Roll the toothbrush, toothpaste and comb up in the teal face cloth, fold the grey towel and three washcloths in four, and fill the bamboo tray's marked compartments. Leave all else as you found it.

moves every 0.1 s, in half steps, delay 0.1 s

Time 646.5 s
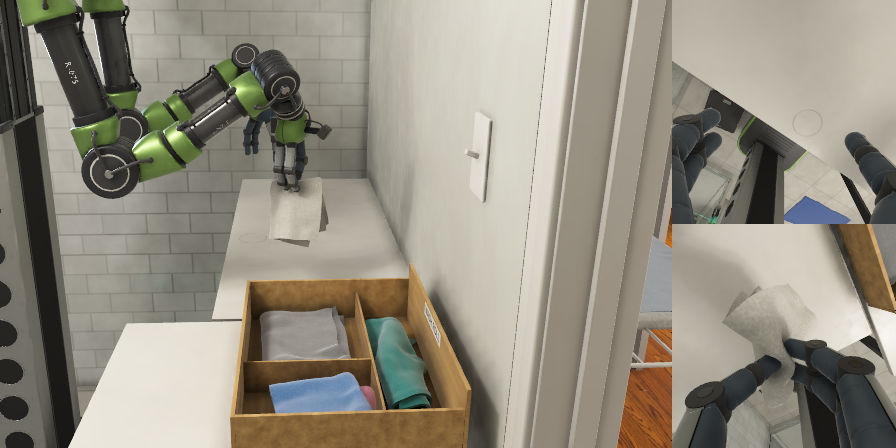C519 R479593586500600501461501408000t500490644i512508646m488507645e398579560 L455601682500600500559500419110t500564645i512437646m488437647e371582668

R469480380499532501500
R466482377497534500500
R461484376497538500500
R460484375497540500500
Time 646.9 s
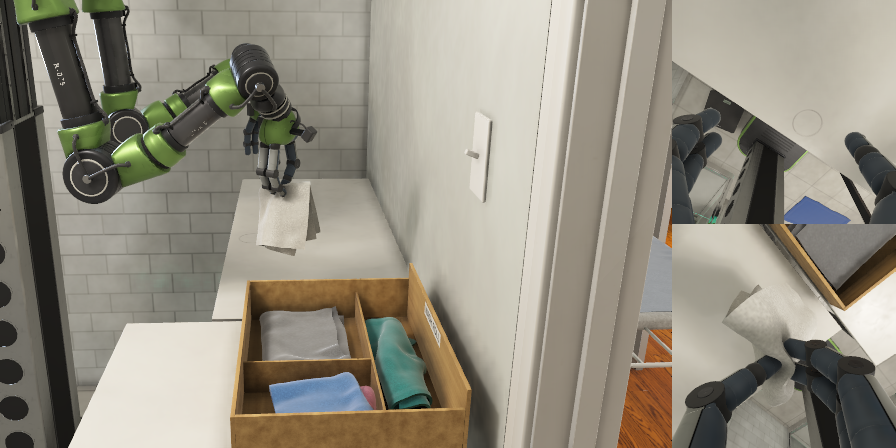C519 R474590565500600501444500417000t500490644i512508646m488507645e392580556 L455601682500600500559500419110t500564645i512437646m488437647e372582668

R458486373499540501500
R457488372499542501500
R458490370500542500500
R460492372499540501500
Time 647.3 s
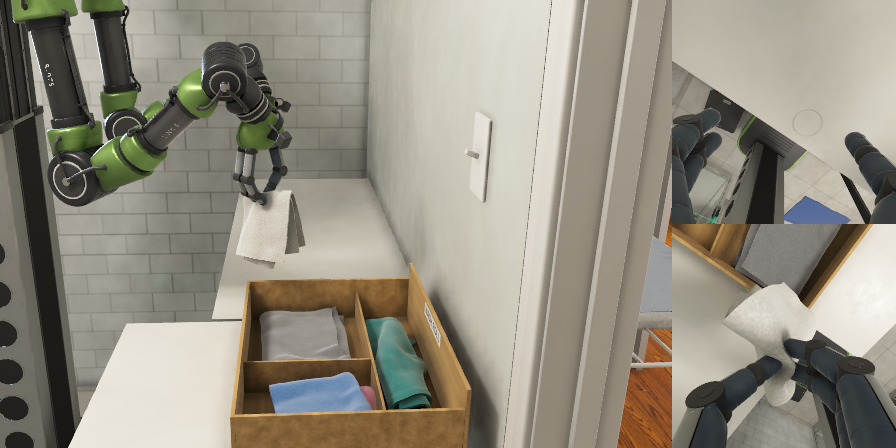C519 R467588544500600501426500433000t500491644i512508646m488507645e387581553 L455601682500600500559500419110t500564645i512437646m488437647e372582668

R463494372497540500500i500478488
R468496371497538500500
R472500370497536500500
R477504371499534501500
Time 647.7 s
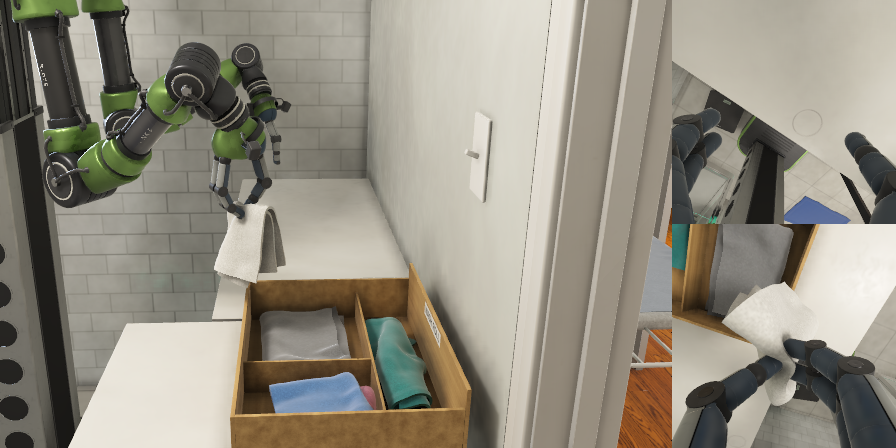C519 R461587519500600501411500454000t500491644i512508646m488507645e387581549 L455601682500600500559500419110t500564645i512437646m488437647e372582668

R478506372499534501500
R481510375497532500500
R481512378497530500500
R483514382497526500500
